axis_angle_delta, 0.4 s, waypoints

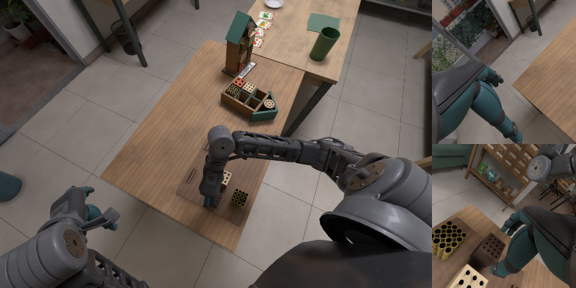R 291 -123 136, 1 1 -100, -45 89 0, 69, tips 15 5 124, 24 89 125, 6 89 126, -10 40 66. L 439 130 318, 0 0 -100, -100 0 0, 96, tips 15 12 123, 21 -106 124, 4 -106 125, -13 -107 122. Base. Camera 202 -43 794, 29 -30 -91, -71 -70 0

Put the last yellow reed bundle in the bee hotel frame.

right position: 0.0 0.0 0.0; rotation: 0.68 0.51 -0.52 0.1; thumb: 0.0 0.0 0.0; index: 0.0 0.1 0.0; middle: 0.0 0.0 0.0; ring: 0.0 0.0 0.0
left position: 0.0 0.0 0.0
base: -1.3 -0.5 -1.9
